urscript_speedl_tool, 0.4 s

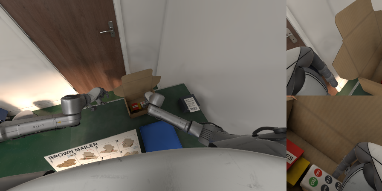R 34 805 446, 0 100 -1, -35 1 94, 28, tips 13 20 134, 17 80 136, 7 49 68, -11 46 60. L -237 625 366, 22 97 13, -22 17 -96, 14, tips 15 -29 135, 17 -72 136, 7 -47 80, -11 -44 71. Base. Head -9 57. Camera 832, 0 84 54, 100 0 0

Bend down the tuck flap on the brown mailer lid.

speedl(in_tool([0.000, 0.000, 0.000, 0.00, 0.00, 0.00]), a=5) # right
rq_move(159) # right
set_thumb([-0.003, -0.017, 0.000]) # right
set_index([0.000, 0.023, 0.000]) # right
set_middle([0.000, -0.004, 0.023]) # right
set_ring([0.000, -0.009, 0.020]) # right
speedl(in_tool([0.000, 0.000, 0.000, 0.00, 0.00, 0.00]), a=5) # left
rq_move(221) # left
set_thumb([0.000, 0.000, 0.000]) # left
set_index([0.000, 0.000, 0.000]) # left
set_middle([0.000, 0.000, 0.000]) # left
set_ring([0.000, 0.000, 0.000]) # left
set_base([0.000, 0.000, 0.000])
set_head([0.00, 0.00])
